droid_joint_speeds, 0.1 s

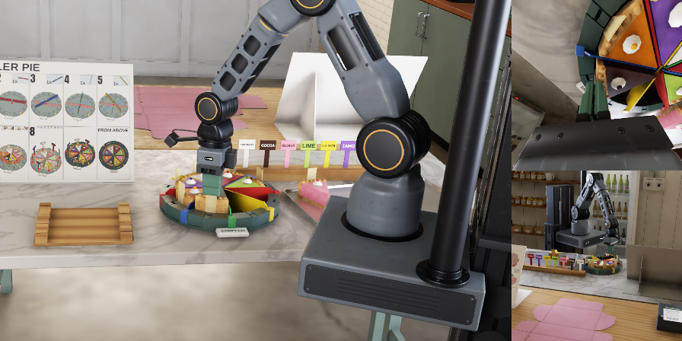R joints 15 28 120 0 32 -20, 435 -100 91, 0 0 -100, 9 -100 0, 1. Torso joints 524. Base. Camera 0 1353 721, 21 -91 -36, -96 -26 8

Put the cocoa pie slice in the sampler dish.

[0.00, 0.08, -0.01, 0.00, -0.07, 0.01, 1.00, 0.000, 0.000, 0.000, 0.00]
